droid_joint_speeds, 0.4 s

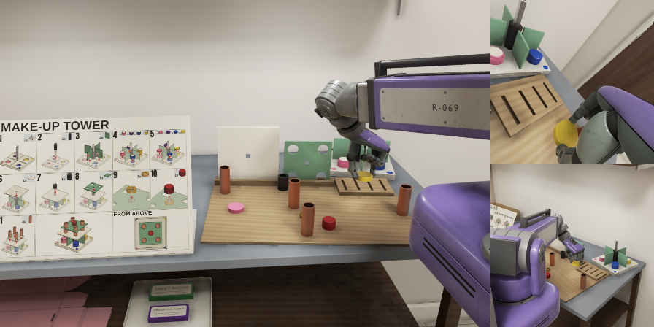R joints -24 79 17 -36 -89 107, 532 95 100, 0 0 -100, 19 -98 0, 15, tips 15 22 122, 15 72 123, 7 33 70, -8 29 64, -17 31 57. Torso joints 695. Base. Camera -376 524 538, 91 -13 -39, -14 -99 -1

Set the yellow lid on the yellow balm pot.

[0.38, 0.28, -0.006, 0.07, 0.71, -1.45, 1.00, 0.000, 0.000, 0.000, 0.000, 0.000, 0.000, 0.000, 0.000, 0.000, 0.000, 0.000, 0.000, 0.000, 0.000, 0.000, 0.000, 0.000, 0.000, 0.000]
